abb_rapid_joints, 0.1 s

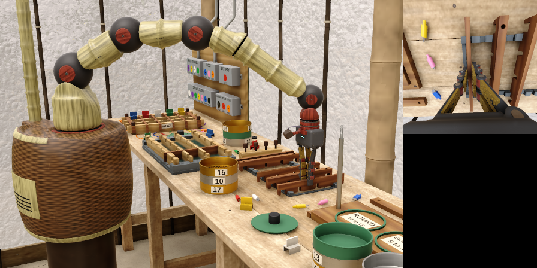R joints 51 59 21 47 0 54 -29, 523 -610 43, 0 0 -100, 39 92 0, 9. Torso joints 306. Base. Camera -814 -1468 605, 68 69 -25, 71 -71 -3
MoveAbsJ [51.2,58.6,20.5,46.7,0.2,53.8,-28.5], vmax, fine, tool0;
g_MoveTo 8.8;
Set_torso [306.1];
Set_base [0.0,0.0,0.0];

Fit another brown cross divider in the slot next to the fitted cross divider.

MoveAbsJ [51.2,58.2,20.8,47.2,0.2,53.1,-28.6], vmax, fine, tool0;
g_MoveTo 0.0;
Set_base [-0.1,0.0,0.0];
